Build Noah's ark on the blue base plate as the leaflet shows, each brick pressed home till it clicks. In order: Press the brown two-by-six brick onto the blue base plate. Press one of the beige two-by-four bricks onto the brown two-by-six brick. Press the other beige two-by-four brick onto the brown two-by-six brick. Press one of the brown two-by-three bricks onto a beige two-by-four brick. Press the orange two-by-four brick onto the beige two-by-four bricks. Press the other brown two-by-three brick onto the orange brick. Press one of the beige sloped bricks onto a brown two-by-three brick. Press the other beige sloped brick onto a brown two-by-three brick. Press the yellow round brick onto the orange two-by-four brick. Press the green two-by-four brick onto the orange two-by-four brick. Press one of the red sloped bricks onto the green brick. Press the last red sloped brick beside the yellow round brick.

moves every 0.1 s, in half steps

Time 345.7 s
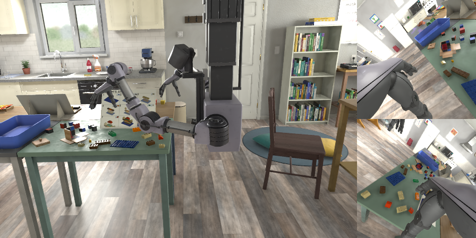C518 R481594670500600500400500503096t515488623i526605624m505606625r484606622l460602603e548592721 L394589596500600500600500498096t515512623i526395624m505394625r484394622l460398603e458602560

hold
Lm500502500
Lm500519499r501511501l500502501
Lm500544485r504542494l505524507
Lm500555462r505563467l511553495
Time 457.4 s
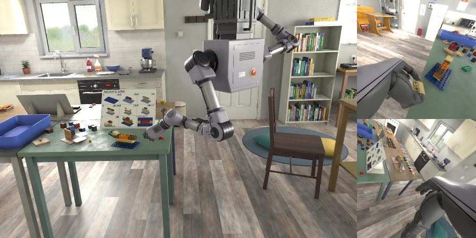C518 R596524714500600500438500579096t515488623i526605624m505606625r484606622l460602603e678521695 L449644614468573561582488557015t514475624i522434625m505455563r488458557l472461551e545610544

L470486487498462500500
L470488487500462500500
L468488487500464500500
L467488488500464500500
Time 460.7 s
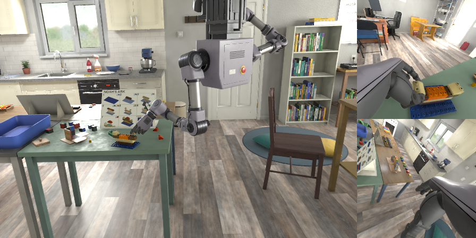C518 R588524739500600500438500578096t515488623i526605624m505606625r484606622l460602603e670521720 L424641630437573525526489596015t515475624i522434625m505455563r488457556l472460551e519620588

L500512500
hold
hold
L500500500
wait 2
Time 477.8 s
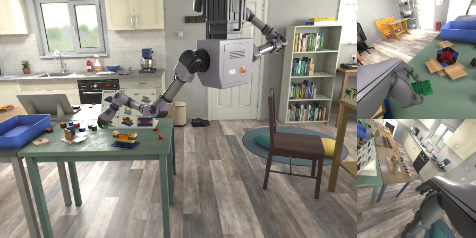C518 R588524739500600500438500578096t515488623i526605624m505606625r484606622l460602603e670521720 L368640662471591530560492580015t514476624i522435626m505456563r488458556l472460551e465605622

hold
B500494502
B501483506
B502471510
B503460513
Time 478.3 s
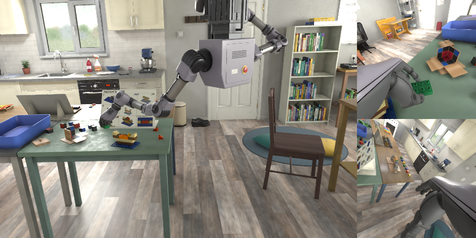C518 R591524744500600500437500577096t515488623i526605624m505606625r484606622l460602603e673521726 L372640663471591530559492581015t514476624i522435626m505456563r488458556l472460551e470605625

B503451516
B504443519
B505437521
B506434522
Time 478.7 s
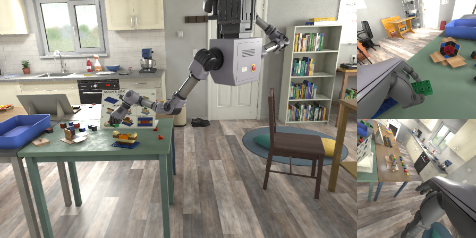C518 R602524761500600500433500574096t515488623i526605624m505606625r484606622l460602603e685521748 L388640669469591528554492584015t514476624i522435626m505456563r488458556l472460551e487605636

B506433523
B505435522
B504440521
B504446518
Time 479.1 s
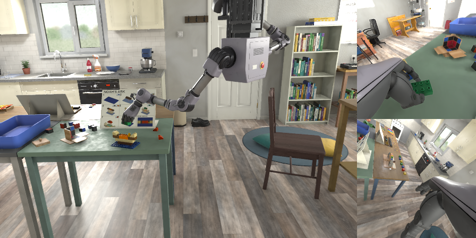C518 R614524783500600500428500569096t515488623i526605624m505606625r484606622l460602603e697521775 L406640677467591526549492587015t514476624i522435626m505456563r488458556l472460551e507605650

B504454516
B503463513
B502475509
B501487504
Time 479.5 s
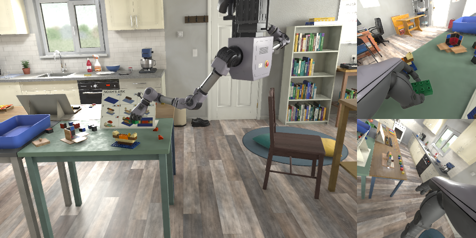C518 R620523796500600500425500566096t515488623i526605624m505606625r484606622l460602603e703521792 L417640682466591525545492589015t514476624i522435626m505456563r488458556l472460551e519605659

hold
hold
hold
hold
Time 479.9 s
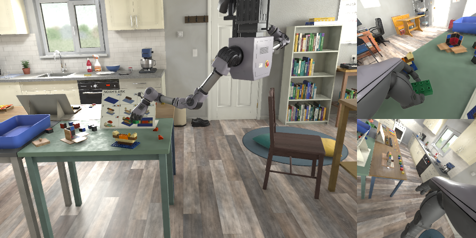C518 R620524797500600500425500566096t515488623i526605624m505606625r484606622l460602603e703521793 L417640682466591525545493589015t514476624i522435626m505456563r488458556l472460551e519605660

hold
L495494479500496500500
L491486456500494500500
L487482433500492500500
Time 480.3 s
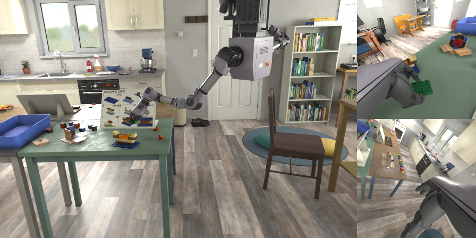C518 R620524797500600500425500566096t515488623i526605624m505606625r484606622l460602603e703521793 L416638676465591524542493590015t514476624i522435626m505456563r488458556l472460551e518605657

L485480420500488500500
L483482406500486500500
L480488401500486500500
L480496401498486500500
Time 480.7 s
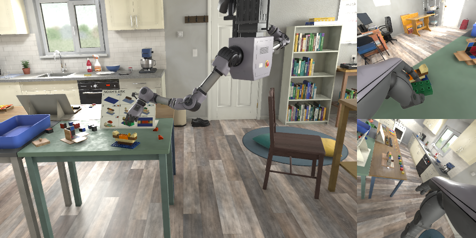C518 R620524797500600500425500566096t515488623i526605624m505606625r484606622l460602603e703521793 L412635656463591520533492594015t515476624i522435626m505456563r488458556l472460551e515602644

L480502401498484500500
L484512414500486500500
L488520429500490500500
L492524450500492502500
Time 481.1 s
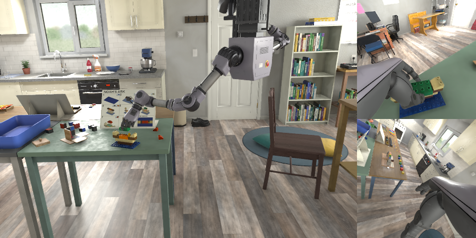C518 R620524797500600500425500566096t515488623i526605624m505606625r484606622l460602603e703521793 L408638639462591517525493597015t515476624i522435626m505456563r488458556l472460551e513598634

L493522470
L496520485500498500500
L499514496
L500508500
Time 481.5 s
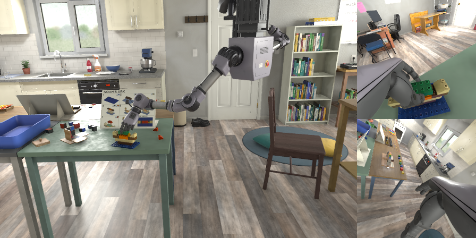C518 R620524797500600500425500566096t515488623i526605624m505606625r484606622l460602603e703521793 L408642636461591516523493597015t515476624i522435626m505456563r488458556l472460551e512598633

hold
hold
hold
L504500501500494500500
L508502501500490500500
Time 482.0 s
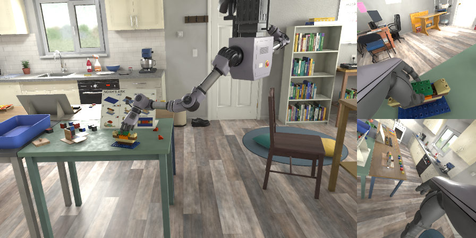C518 R620524797500600500425500566096t515488623i526605624m505606625r484606622l460602603e703521793 L408642636461591515521493597015t515476624i522435626m505456563r488458556l472460551e513598633

L506506503
L502508500
L500508500
L500510500
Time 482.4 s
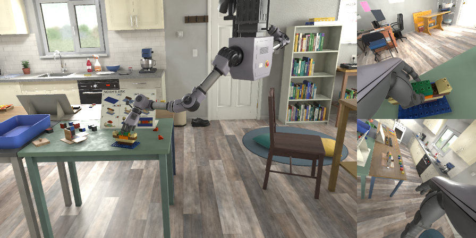C518 R620524797500600500425500566096t515488623i526605624m505606625r484606622l460602603e703521793 L409643636460591514519493598015t515476624i522435626m505456563r488458556l472460551e513599634

Lt504488497i499512496m500499500r500499500
hold
hold
L502508502500498500500t503478494i498521492m500500501r500500501l500500501
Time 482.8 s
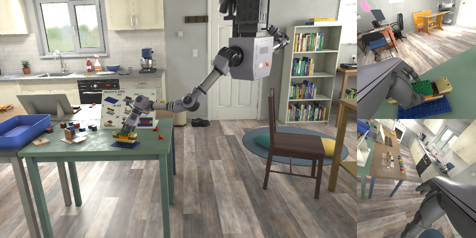C518 R620524797500600500425500566096t515488623i526605624m505606625r484606622l460602603e703521793 L409644636460591514519493598016t515476624i522435626m505455563r488457556l472460551e513599634

L504514503502496500500t504466488i497532485
L503518505t505461484i497536481
L506522503505498497500
L508528503m500500499r500500499
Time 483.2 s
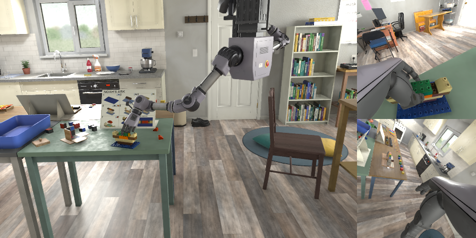C518 R620524797500600500425500566096t515488623i526605624m505606625r484606622l460602603e703521793 L408644636459590515517491598014t514475624i522436625m505455564r488457557l472460551e513599635

L510532504503500496500i497536480l500500499
L509530506t505462484
L510526504
L508514501498500498500
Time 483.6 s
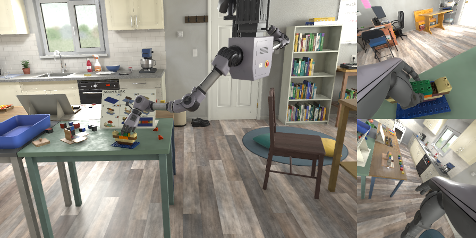C518 R620524796500600500425500566096t515488623i526605624m505606625r484606622l460602603e703521793 L408645636459590516517491598014t514474624i522436625m505455563r488457556l472460551e513599635

L506502499496500497500
L504502501496500497500
L500502500
hold
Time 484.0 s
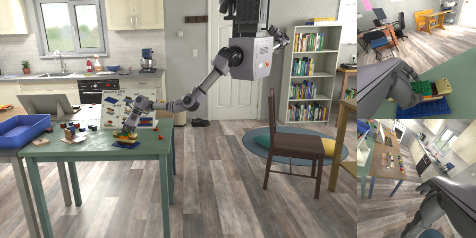C518 R620524797500600500425500566096t515488623i526605624m505606625r484606622l460602603e704521793 L409644636460591514517492598014t512474624i522436625m505455563r488457556l472460551e513599636

hold
L502502498t506471490i498528487
Lt502490498i499510497
Lt500501500i500499500
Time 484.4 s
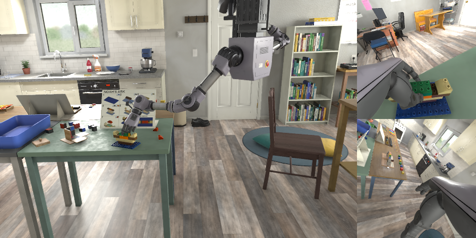C518 R620524797500600500425500566096t515488623i526605624m505606625r484606622l460602603e704521793 L409644636460591514517492598014t512475624i522436625m505455563r488457556l472460551e513599635

L500500500498502502500
L502498498498510500500
L504496499498516500500t500500499i500500499
L503496496500512500500t500502500i500498500
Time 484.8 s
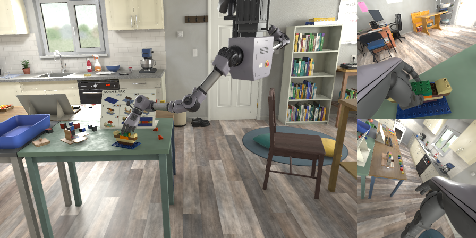C518 R620524797500600500425500566096t515488623i526605624m505606625r484606622l460602603e703521793 L409644636461591516523493597017t512477624i522433625m505455563r488457556l472460551e514599633

L500498500500506500500t501505500i500494500m500501503r500501503l500501502
Lt502504500i500494500m500501506r500501505l501502505
Lt502502500i500497500r500501505l501503506
Lt502499500m500500506r500501506l500502505
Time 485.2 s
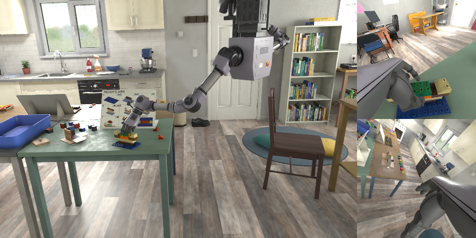C518 R620524797500600500425500566096t515488623i526605624m505606625r484606622l460602603e704521793 L409644636462591517526493596024t513481624i523428625m505456568r488458560l473462555e514599632

Lt501499501m500500506r500501505l500500504
Lt501499501r500501504l500500503
Lt501496500i500504500m500500503
L500502500t501495500
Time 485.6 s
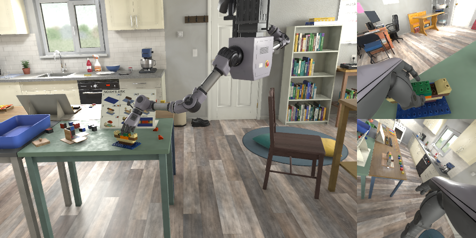C518 R620524797500600500425500566096t515488623i526605624m505606625r484606622l460602603e703521793 L409644636462591517525493596021t515479624i523429625m505456574r489460565l473463559e514599632

Lt500495500i499504500
Lt500496500i500504500
Lt500501500i500502500
Lt501497499i500503499
Lt501492498i500507498m500500497r500500498l500500498
Lt501488497i499510497r500500497
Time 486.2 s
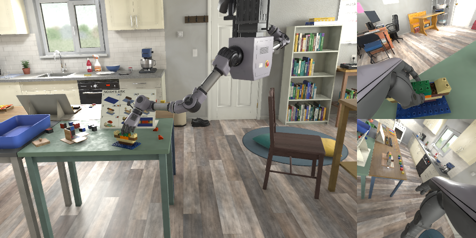C518 R620524797500600500425500566096t515488623i526605624m505606625r484606622l460602603e703521793 L409644636462591517525493596016t515476624i522433625m505456574r489460565l473463559e514599632

Lm500500497l500500497
Li499510497m500500497r500500497
Lt501490498m500500497r500500497l500500498
L500502500t502485497i499515496m500500497l500500498
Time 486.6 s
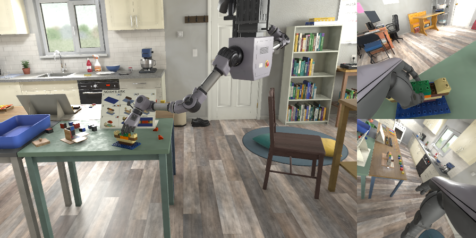C518 R620524797500600500425500566096t515488623i526605624m505606625r484606622l460602603e703521793 L409644636462591517525493596015t515474624i522433625m505456569r489460561l473463556e514599632

L502506500502498500500t503473492i498526490m500500497r500500497l500500498
L502510500502496500500t505464485i497534483m500500497l500500498
L504516503502496498500t505464485i497535483m500500497r500499498l500499498
L506520503503498496500t506463484i497535482m500500497r500499498l500499498
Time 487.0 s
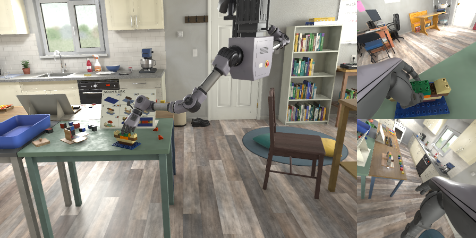C518 R620524797500600500425500566096t515488623i526605624m505606625r484606622l460602603e703521793 L409644636461590517524492597013t513473624i522434625m505456566r488459558l473462554e514599632

L508524503505500497500
L508530503m500499498r500499498l500499499
L510534504503500496500
L511538506503500494500
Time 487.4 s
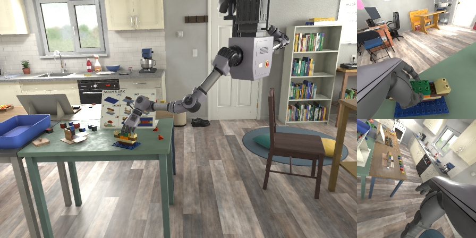C518 R620524797500600500425500566096t515488623i526605624m505606625r484606622l460602603e703521793 L409645636460590518523490597013t513473623i522434625m505455563r488458556l473461552e514599632

Lr500499500l500499499
L512534504
L508516501496500497500
L506502501494500499500
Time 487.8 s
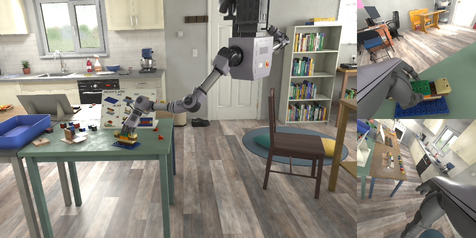C518 R620524797500600500425500566096t515488623i526605624m505606625r484606622l460602603e703521793 L409645636461590518524490597013t513473623i522434625m505455563r488457556l472460551e514600632

L504502501494500499500
hold
hold
hold
L502502500t505468488i497531486
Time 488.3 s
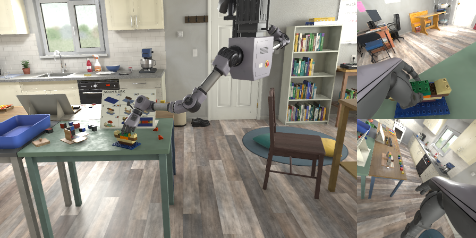C518 R620524797500600500425500566096t515488623i526605624m505606625r484606622l460602603e704521793 L409644636461591516523493597013t513473623i522434625m505455563r488457556l472460551e514600632

L502500500t502486497i499514496
Lt500501500i500501500
L500498498i500500499
L500492500t501501500i500500499
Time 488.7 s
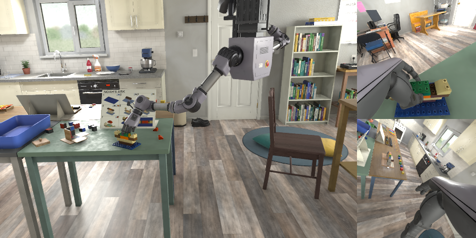C518 R620524797500600500425500566096t515488623i526605624m505606625r484606622l460602603e704521793 L410644636461591516523493597015t512475624i522433625m505455563r488457556l472460551e514599632

L500484500i500500499
L503478505t501501500i500499500
L510474514502500502500t501506500i501494501m500501502r500501502l500501502
L523476530501498504500t502510500i501489501m500501506r500501505l500501504
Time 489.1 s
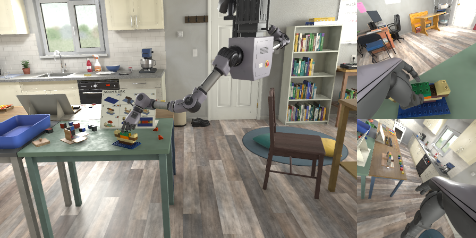C518 R620524797500600500425500566096t515488623i526605624m505606625r484606622l460602603e704521793 L411640638460590516523493597019t513477624i523430625m505455563r488457556l472460551e515599631

L536478549503496507500t501511500i501488500r500501505l500501504
L550488567505496509500t501507500m500500506r500501505l500501505
L558498579504496511500i500498500m500500506r500501505l500501504
L564506588504496513500r500501504l500501504
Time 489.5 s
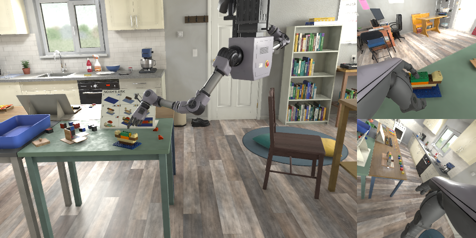C518 R620524797500600500425500566096t515488623i526605624m505606625r484606622l460602603e704521793 L420637651454587517521492597034t514487624i524419625m505456571r489459563l473462557e522606634

L566512590504496513500m500500503r500501503
L566518588506496513500
L564524588506494511500
L562528587504494511500
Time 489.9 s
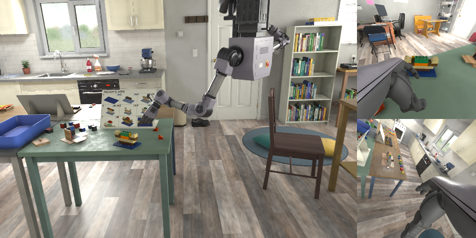C518 R620524797500600500425500566096t515488623i526605624m505606625r484606622l460602603e704521793 L434640670445582518518490598034t514488624i523420626m505456574r489460566l473463560e535614647

L561532585504496513500
L561540583504496513500
L560544579504496511500
L549542569502498511500
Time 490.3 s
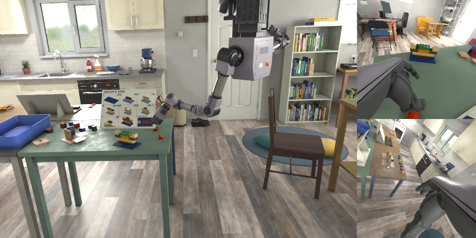C518 R620524797500600500425500566096t515488623i526605624m505606625r484606622l460602603e704521793 L447647688438576518516489598034t514488624i523420626m505456574r489460566l473463560e549618662

L538536549503498509500
L523528530
L513520518502500502500
L503510507
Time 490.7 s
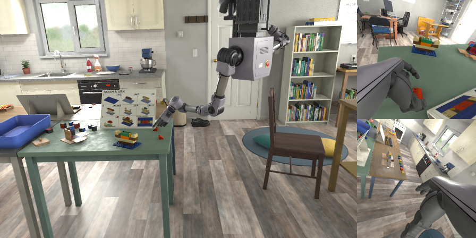C518 R620524797500600500425500566096t515488623i526605624m505606625r484606622l460602603e704521793 L453654695434573518515489598034t514488624i523420626m505456574r489460566l473463560e555618667

hold
hold
hold
hold
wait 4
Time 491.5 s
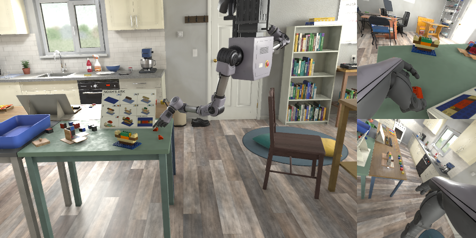C518 R620524797500600500425500566096t515488623i526605624m505606625r484606622l460602603e703521793 L453654696434573519515489598034t514488624i523420626m505456574r489460566l473463560e555618667

L498514498t501497500i500503500
L498528498500498500500t501495500i500505500
L500532498
L500526502t500496500i499505500
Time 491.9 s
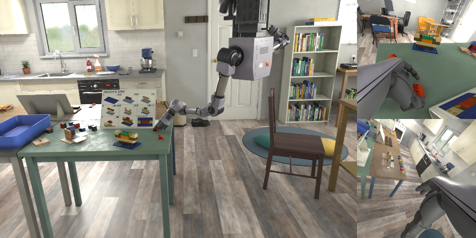C518 R620524797500600500425500566096t515488623i526605624m505606625r484606622l460602603e703521793 L452659695434573518514489598028t515483624i523425626m505456574r489460566l473463560e555618667

L500520500t500497500i500505500
L500512500t500497500i500505500
Lt500497500i500505500
Lt500497500i500505500
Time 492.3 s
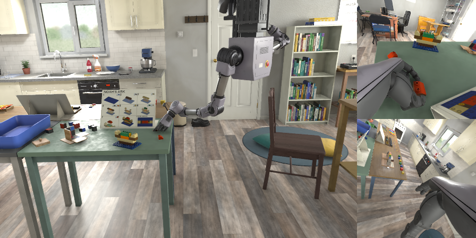C518 R620524797500600500425500566096t515488623i526605624m505606625r484606622l460602603e703521793 L453662695434573518514489598021t515480624i522431626m505456574r489460566l473463560e554618667

L500500500t500497500i500505500
Lt500496500i500505500
Li500505500
Lt500499500i500502499
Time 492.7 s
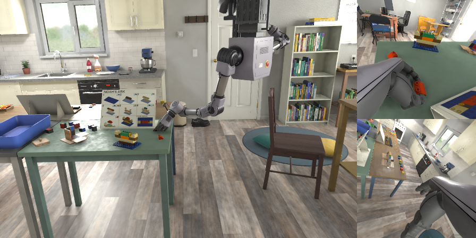C518 R620524797500600500425500566096t515488623i526605624m505606625r484606622l460602603e703521793 L453662695434573518514489598017t515478624i522435626m505456574r489460566l473463560e554618667

Lt500495499i499506498m500500499r500500499l500500499
Lt500491498i499509497m500500497r500500497l500500497
L500498500t501489498i499510497
L496486497t501489498i499511497m500500497r500500497
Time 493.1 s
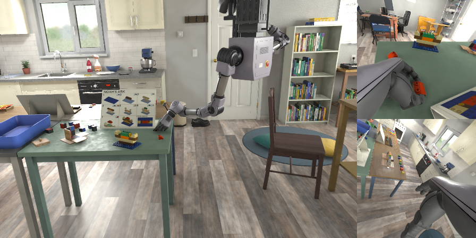C518 R620524797500600500425500566096t515488623i526605624m505606625r484606622l460602603e703521793 L453661695434573518514489598016t514477624i522436625m505456571r489460563l473462557e554618667

L493470493500502500500t502489498m500500497r500500497l500500498
L483456479m500500497l500500498
L474450463500504500500m500500497r500500497l500500498
L458448446500506500500m500500497r500499497l500500498
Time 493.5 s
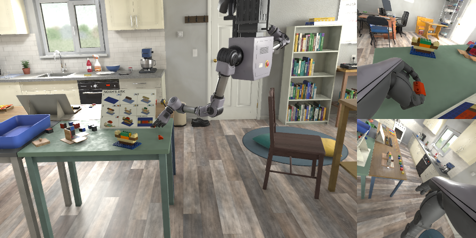C518 R620524797500600500425500566096t515488623i526605624m505606625r484606622l460602603e703521793 L448652690435573520517488598016t514477624i522436625m505456567r489460560l473463555e553619664

L448448433500508500500
L440450423500508500500m500500497r500499498l500499498
L439454419498510500500
L435458416498510500500m500499498r500499498l500499498
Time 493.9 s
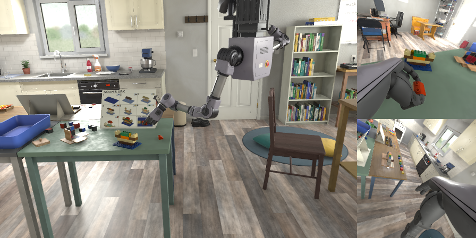C518 R620524797500600500425500566096t515488623i526605624m505606625r484606622l460602603e703521793 L435642673436573524524489597016t514477624i522436625m505456564r488459557l473462553e543617648

L435462416500510500500
L433468414500510500500
L433472414500510500500t503489498m500500499r500499499l500499499
L432478412500510500500
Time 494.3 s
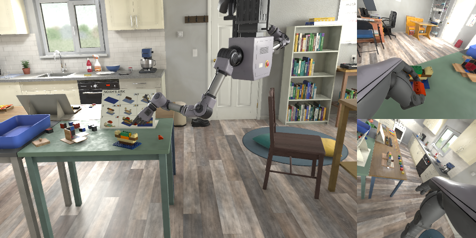C518 R620524797500600500425500566096t515488623i526605624m505606625r484606622l460602603e703521793 L423636658438573528530489595016t514477624i522436625m505455563r488458556l473461551e531610629

L433484414500510500500
L442494421500508500500
L448504433500506500500
L465514452500504500500
